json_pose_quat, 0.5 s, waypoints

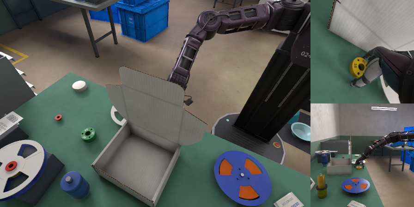R 606 -380 13, 0 0 -100, 99 -14 0, 49, tips 13 -3 104, 13 80 105, 5 36 62, -8 34 55, -18 33 50. Base. Camera 940 -136 617, -52 -42 -74, -61 79 -1
{"arm": {"position": [0.606, -0.380, 0.013], "rotation": [0.001, 0.756, 0.655, -0.001], "gripper": 0.049, "thumb": [0.013, -0.003, 0.104], "index": [0.013, 0.080, 0.105], "middle": [0.005, 0.036, 0.062], "ring": [-0.008, 0.034, 0.055], "little": [-0.018, 0.033, 0.050]}, "base": [0.000, 0.000, 0.000]}

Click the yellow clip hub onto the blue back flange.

{"arm": {"position": [0.606, -0.380, 0.012], "rotation": [0.005, 0.756, 0.655, 0.002], "gripper": 0.041, "thumb": [0.012, 0.003, 0.098], "index": [0.013, 0.075, 0.099]}}
